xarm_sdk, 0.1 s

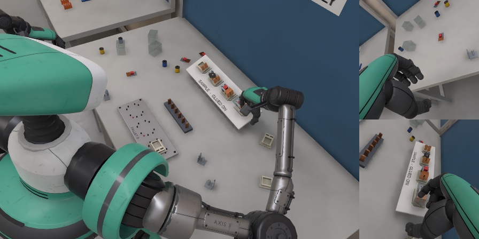R 511 -311 158, 10 0 -100, 63 77 6, 35, tips 15 12 124, 15 82 126, 6 44 74, -10 40 66, -22 39 59. L 377 412 185, 1 0 -100, -97 26 -1, 39, tips 15 -20 124, 21 -74 125, 4 -74 125, -12 -75 122, -28 -77 109. Base. Camera -123 -401 846, 56 30 -77, 50 -87 2
right.set_servo_cartesian([511.5, -311.4, 157.9, 176.3, 4.2, 140.3])
right.set_gripper_position(314)
right.move_thumb(14.9, 12.1, 124.2)
right.move_index(14.8, 81.6, 125.6)
right.move_middle(6.2, 43.6, 74.0)
right.move_ring(-9.8, 40.5, 65.6)
right.move_little(-21.7, 39.3, 59.2)
left.set_servo_cartesian([376.6, 412.3, 185.4, -179.6, 0.2, -105.0])
left.set_gripper_position(349)
left.move_thumb(15.0, -19.7, 124.4)
left.move_index(21.0, -73.9, 125.4)
left.move_middle(4.1, -74.2, 125.3)
left.move_ring(-12.4, -75.1, 121.7)
left.move_little(-27.5, -76.9, 109.2)
base.move(0.0, 0.0, 0.0)

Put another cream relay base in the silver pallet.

right.set_servo_cartesian([530.5, -347.2, 143.7, 176.8, 7.3, 155.3])
right.set_gripper_position(313)
right.move_thumb(15.0, 11.9, 124.2)
right.move_index(15.5, 82.3, 125.6)
right.move_middle(6.2, 43.8, 73.5)
right.move_ring(-9.9, 40.8, 64.9)
right.move_little(-21.4, 39.3, 58.7)
left.set_servo_cartesian([376.6, 412.1, 185.4, -179.6, 0.2, -105.0])
left.set_gripper_position(351)
left.move_thumb(15.2, -19.3, 124.5)
left.move_index(20.9, -73.8, 125.5)
left.move_middle(4.1, -74.8, 125.3)
left.move_ring(-12.4, -75.5, 121.6)
left.move_little(-27.3, -77.2, 109.1)
